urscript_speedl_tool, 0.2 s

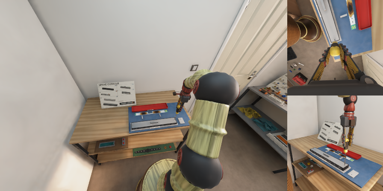R 326 672 565, 0 100 -1, 13 1 99, 30. Camera 901, 0 67 74, 100 0 0

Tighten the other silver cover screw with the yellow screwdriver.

speedl(in_tool([0.005, 0.013, 0.000, -0.03, -0.02, -2.14]), a=5)
rq_move(255)
